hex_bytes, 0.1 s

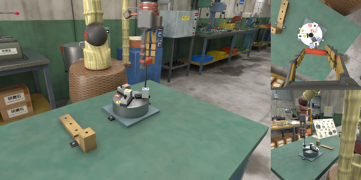R 46 173 653, 0 100 -1, 34 1 94, 79. Camera 388, 1 41 91, 100 -2 0

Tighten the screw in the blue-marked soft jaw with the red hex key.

8037FB7FD8068018937A1
